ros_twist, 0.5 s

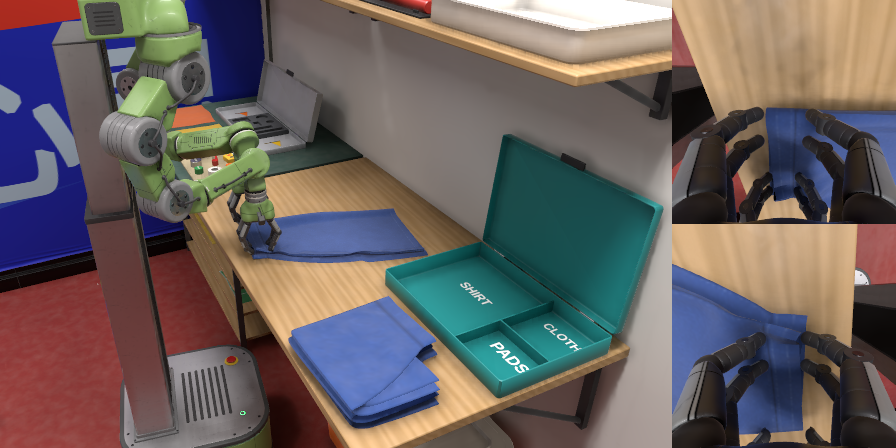R 252 -52 23, 0 0 -100, -100 -1 0, 38, tips 18 -27 147, 18 27 146, -18 27 146, -18 -27 147. L 248 82 48, 0 0 -100, 100 1 0, 46, tips 18 31 147, 18 -31 147, -18 -31 147, -18 31 147. Base. Camera 44 -1551 920, 24 84 -48, 96 -29 -1

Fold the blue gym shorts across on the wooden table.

right_twist: {linear: {x: -0.002, y: -0.015, z: -0.004}, angular: {x: 0.00, y: 0.00, z: 0.00}}
right_gripper: {position: 0.045}
right_thumb: {thumb_x: 0.000, thumb_y: -0.007, thumb_z: 0.000}
right_index: {index_x: 0.000, index_y: 0.006, index_z: 0.000}
right_middle: {middle_x: 0.000, middle_y: 0.004, middle_z: 0.000}
right_ring: {ring_x: 0.000, ring_y: -0.006, ring_z: 0.000}
left_twist: {linear: {x: -0.001, y: -0.017, z: -0.027}, angular: {x: 0.00, y: 0.00, z: 0.00}}
left_gripper: {position: 0.045}
left_thumb: {thumb_x: 0.000, thumb_y: 0.000, thumb_z: 0.000}
left_index: {index_x: 0.000, index_y: 0.000, index_z: 0.000}
left_middle: {middle_x: 0.000, middle_y: 0.000, middle_z: 0.000}
left_ring: {ring_x: 0.000, ring_y: 0.000, ring_z: 0.000}
cmd_vel: {linear: {x: 0.000, y: 0.000}, angular: {z: 0.000}}
